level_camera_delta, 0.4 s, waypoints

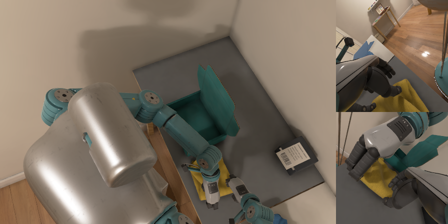R 250 1202 236, 0 100 9, -27 -9 96, 31, tips 15 24 124, 21 70 125, 5 70 125. L 152 1199 214, -2 100 6, -29 -7 95, 36, tips 15 -21 124, 21 -72 125, 5 -72 126. Base. Camera 1254, 0 90 43, 100 0 0

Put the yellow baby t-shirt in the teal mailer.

R500528499504499499499t500500500i500499500m499500500 L500529499503502501501t500500500i500501500m500501500 B500500500
